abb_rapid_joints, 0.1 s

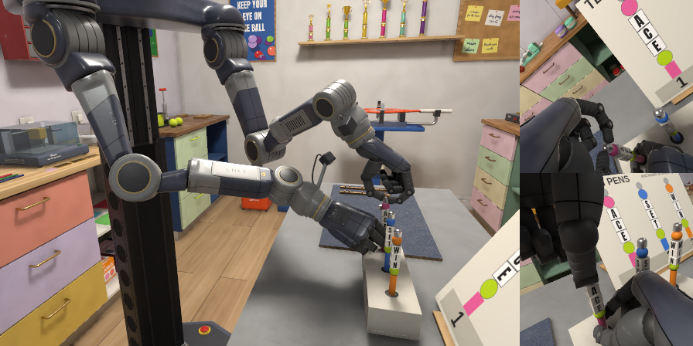R joints -18 32 -40 53 -38 -34 124, 597 154 77, 38 65 -66, 91 -40 14, 0, tips 15 36 124, 16 57 126, 7 44 64, -10 42 57, -22 42 52. L joints -4 33 -12 81 -17 -85 40, 595 161 158, 1 0 -100, -89 -45 -1, 0, tips 10 -36 107, 25 -55 109, 6 -45 79, -10 -41 70, -22 -39 63. Torso joints 667. Base. Camera 826 -493 412, -64 72 -28, 75 66 -2
T_ROB_R: MoveAbsJ [-18.1,31.8,-39.9,53.3,-38.1,-33.6,124.0], vmax, fine, tool0;
T_ROB_R: g_MoveTo 0.0;
T_ROB_R: Set_thumb [15.3,35.5,124.0];
T_ROB_R: Set_index [15.9,56.7,125.8];
T_ROB_R: Set_middle [6.8,44.2,63.5];
T_ROB_R: Set_ring [-10.2,42.3,57.0];
T_ROB_R: Set_little [-21.9,41.8,51.8];
T_ROB_L: MoveAbsJ [-3.8,33.4,-12.3,81.4,-17.4,-85.4,39.7], vmax, fine, tool0;
T_ROB_L: g_MoveTo 0.0;
T_ROB_L: Set_thumb [10.3,-36.2,106.8];
T_ROB_L: Set_index [25.0,-55.3,109.0];
T_ROB_L: Set_middle [6.4,-45.2,78.6];
T_ROB_L: Set_ring [-9.6,-40.9,69.9];
T_ROB_L: Set_little [-21.7,-39.2,63.1];
Set_torso [667.0];
Set_base [0.0,0.0,0.0];

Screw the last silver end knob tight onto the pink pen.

T_ROB_R: MoveAbsJ [-18.0,31.7,-40.0,53.4,-38.1,-33.6,123.9], vmax, fine, tool0;
T_ROB_R: Set_thumb [16.0,43.2,122.3];
T_ROB_R: Set_index [16.8,48.0,122.9];
T_ROB_R: Set_middle [6.7,44.2,63.9];
T_ROB_R: Set_ring [-10.5,41.8,56.6];
T_ROB_R: Set_little [-21.3,41.4,51.8];
T_ROB_L: MoveAbsJ [-3.8,33.3,-12.3,81.4,-17.4,-85.3,39.7], vmax, fine, tool0;
T_ROB_L: g_MoveTo 0.6;
T_ROB_L: Set_thumb [7.3,-34.2,106.8];
T_ROB_L: Set_index [28.0,-56.3,109.0];
T_ROB_L: Set_middle [6.4,-45.2,78.7];
T_ROB_L: Set_ring [-9.6,-40.9,70.0];
T_ROB_L: Set_little [-21.6,-39.2,62.8];
